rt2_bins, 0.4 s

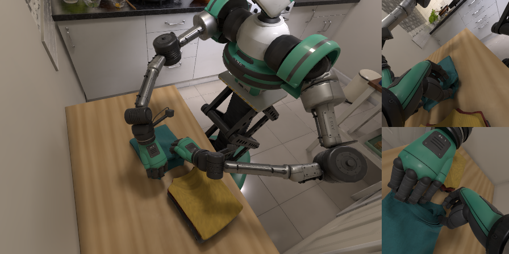R 535 107 837, -1 -17 -99, -3 99 -16, 28, tips 15 25 125, 21 68 125, 4 68 125, -13 69 121, -28 71 109. L 420 111 831, 2 -29 -96, -4 96 -29, 27, tips 15 -26 125, 21 -68 125, 4 -68 125, -13 -68 122, -28 -70 109. Base. Camera 687 429 1485, -43 -49 -76, -83 55 11

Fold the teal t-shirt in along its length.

0 128 125 145 142 128 128 181 128 128 128 128 128 128 128 128 128 128 128 128 128 128 128 129 127 145 143 128 128 182 128 128 128 128 128 128 128 128 128 128 128 128 128 128 128 128 128 128
